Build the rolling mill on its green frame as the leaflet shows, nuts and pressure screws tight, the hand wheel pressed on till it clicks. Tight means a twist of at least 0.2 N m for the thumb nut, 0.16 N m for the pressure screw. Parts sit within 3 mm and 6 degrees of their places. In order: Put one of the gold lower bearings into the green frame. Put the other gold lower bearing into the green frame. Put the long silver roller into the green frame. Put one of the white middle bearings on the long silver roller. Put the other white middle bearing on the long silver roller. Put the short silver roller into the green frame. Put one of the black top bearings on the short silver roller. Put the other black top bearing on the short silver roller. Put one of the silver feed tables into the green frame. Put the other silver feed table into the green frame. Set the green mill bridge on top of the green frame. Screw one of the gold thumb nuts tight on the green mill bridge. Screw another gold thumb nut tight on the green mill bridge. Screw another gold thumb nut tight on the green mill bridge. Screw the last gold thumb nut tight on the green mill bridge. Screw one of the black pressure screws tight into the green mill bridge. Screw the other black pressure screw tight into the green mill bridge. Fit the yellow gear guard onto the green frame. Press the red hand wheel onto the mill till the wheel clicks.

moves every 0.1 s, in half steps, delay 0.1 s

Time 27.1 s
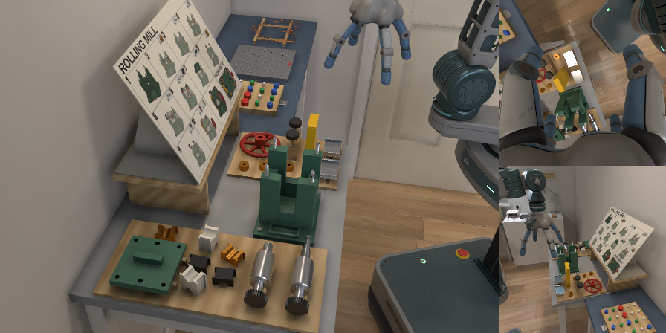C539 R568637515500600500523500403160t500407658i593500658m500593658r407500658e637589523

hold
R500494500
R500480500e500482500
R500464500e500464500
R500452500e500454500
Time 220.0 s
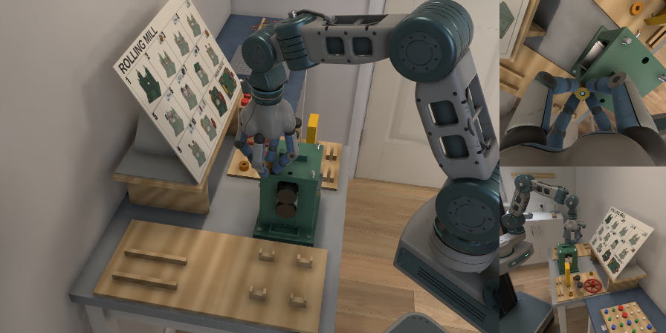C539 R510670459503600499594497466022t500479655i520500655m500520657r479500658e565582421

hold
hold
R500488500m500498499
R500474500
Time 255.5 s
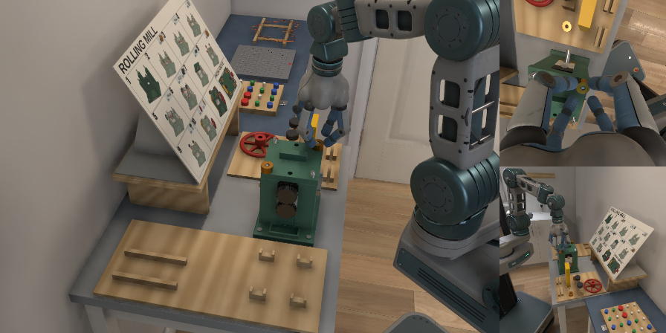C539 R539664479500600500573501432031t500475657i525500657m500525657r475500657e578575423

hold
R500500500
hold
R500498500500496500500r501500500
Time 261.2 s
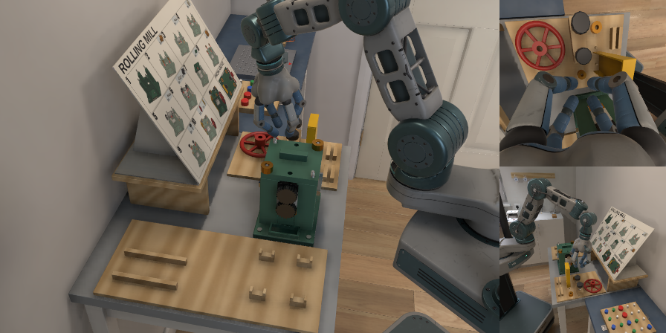C539 R521681509521598501549490414030t500476657i524500657m500525658r476500657e555584466

R512524497494474499500e526498540
R510546493496484500500e510506531
R510562493497494501500
R510564493498498504500
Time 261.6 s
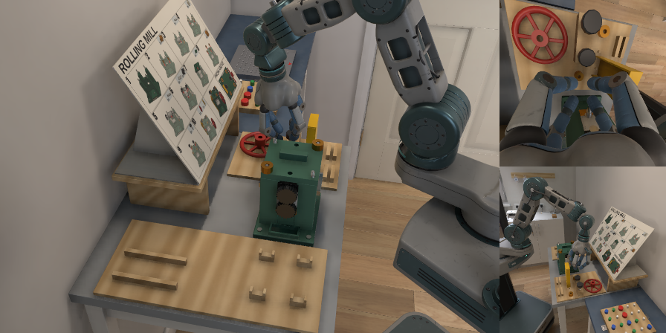C539 R523686509522598501565486425030t500476657i524500657m500525658r476500657e559584474

R507556494499500506500
R506536496
R503516499
hold
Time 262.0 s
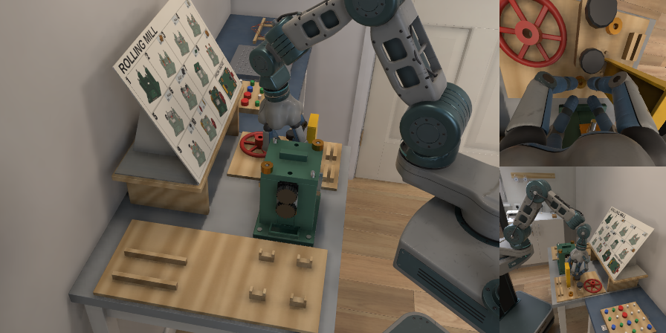C539 R525697508520598500565487425030t500476657i524500657m500525658r476500657e557586477

hold
R499498502
R500504500
R503516499499500502500
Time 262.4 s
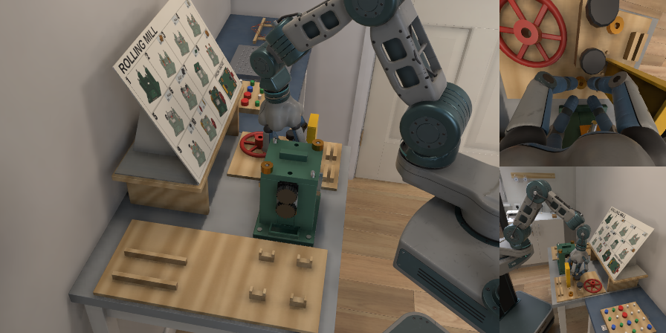C539 R525698508519598501565488425030t500476657i524500657m500525658r476500657e557586477

R503530497498500504500
R503534497
R503534497501500503500
R503528497
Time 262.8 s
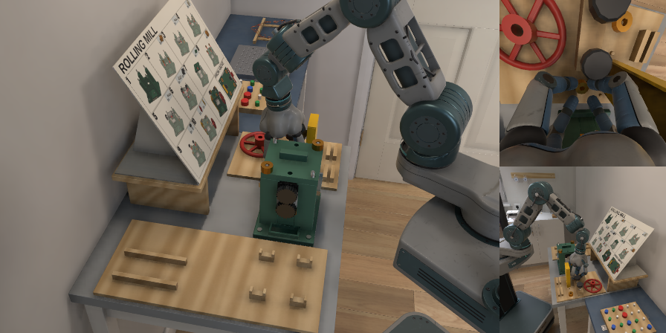C539 R525704507518598500565488425030t500476657i524500657m500525658r476500657e556588479

R503520497
R503510499
R500504500
hold
Rt500504500i495500500m500495500r504500501
